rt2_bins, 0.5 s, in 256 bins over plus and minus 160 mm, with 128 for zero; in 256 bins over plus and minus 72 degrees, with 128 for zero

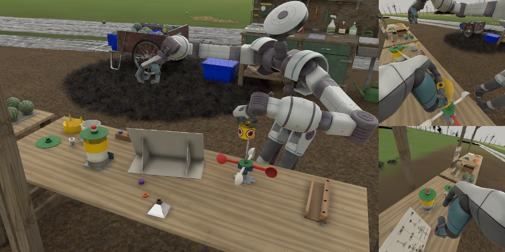R 830 -216 453, 21 30 -93, 82 -57 0, 20, tips 24 30 133, 25 87 135, 8 54 93. L 488 286 351, -44 -20 -88, -41 91 0, 8, tips 24 -38 133, 27 -75 135, 9 -56 79. Base. Camera 1397 1494 1085, -39 -80 -45, -90 43 1

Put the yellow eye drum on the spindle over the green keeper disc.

0 128 128 128 128 128 128 211 128 128 128 128 128 128 128 128 128 106 116 116 128 128 127 255 128 128 128 128 128 128 128 128 128 128 128 128
